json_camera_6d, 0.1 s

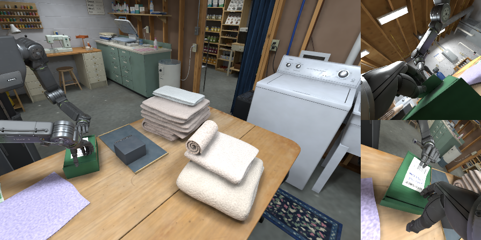R -437 170 777, -2 92 38, -7 -38 92, 71, tips 13 -2 104, 17 81 105, 4 82 105, -10 82 102, -23 81 89. L -509 102 894, 34 84 -42, -23 51 83, 0, tips 12 -36 103, 20 -44 104, 5 -44 105, -9 -36 47, -18 -35 43. Base. Camera 654, 3 -86 -51
{"right": {"position": [-0.437, 0.170, 0.777], "rotation": [-0.997, 0.012, -0.075, -0.074, -0.382, 0.921], "gripper": 0.071, "thumb": [0.013, -0.002, 0.104], "index": [0.017, 0.081, 0.105], "middle": [0.004, 0.082, 0.105], "ring": [-0.010, 0.082, 0.102], "little": [-0.023, 0.081, 0.089]}, "left": {"position": [-0.509, 0.102, 0.894], "rotation": [-0.912, 0.184, -0.368, -0.232, 0.510, 0.828], "gripper": 0.000, "thumb": [0.012, -0.036, 0.103], "index": [0.020, -0.044, 0.104], "middle": [0.005, -0.044, 0.105], "ring": [-0.009, -0.036, 0.047], "little": [-0.018, -0.035, 0.043]}, "base": [0.000, 0.000, 0.000]}

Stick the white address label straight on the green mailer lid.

{"right": {"position": [-0.468, 0.171, 0.790], "rotation": [-0.997, 0.007, -0.078, -0.075, -0.387, 0.919], "gripper": 0.071, "thumb": [0.013, -0.002, 0.104], "index": [0.018, 0.081, 0.105], "middle": [0.004, 0.081, 0.105], "ring": [-0.010, 0.081, 0.102], "little": [-0.024, 0.081, 0.089]}, "left": {"position": [-0.509, 0.102, 0.894], "rotation": [-0.911, 0.184, -0.368, -0.232, 0.510, 0.828], "gripper": 0.000, "thumb": [0.012, -0.045, 0.099], "index": [0.019, -0.040, 0.102], "middle": [0.004, -0.037, 0.101], "ring": [-0.009, -0.036, 0.047], "little": [-0.018, -0.035, 0.043]}, "base": [0.000, 0.000, 0.000]}
